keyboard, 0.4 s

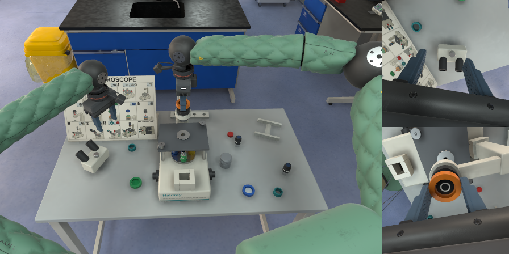R -18 618 744, 0 100 2, -4 -2 100, 48. L -295 678 698, 0 100 0, -54 0 -84, 61. Camera 950, 1 71 71, 100 -2 0

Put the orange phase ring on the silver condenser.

R> f8 x10
